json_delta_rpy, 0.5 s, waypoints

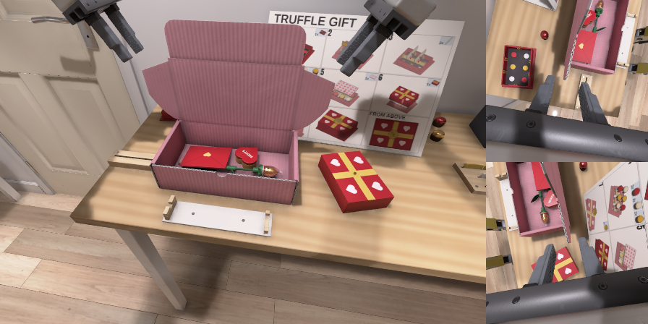R 564 -103 1035, -1 45 -89, 100 1 0, 35. L 560 311 1035, 1 -46 -89, -100 -1 0, 38. Base. Head 9 45. Camera 120 13 1198, 70 11 -70, 16 -99 0

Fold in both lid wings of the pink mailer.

{"right": {"position": {"x": 0.2, "y": 8.9, "z": -18.7}, "rotation": {"roll": 0.1, "pitch": -0.5, "yaw": 0.0}, "grip": 0.25}, "left": {"position": {"x": 1.2, "y": -9.9, "z": -18.5}, "rotation": {"roll": -0.1, "pitch": 0.5, "yaw": 0.0}, "grip": 0.32}, "head": {"pan": -0.1, "tilt": 0.0}}
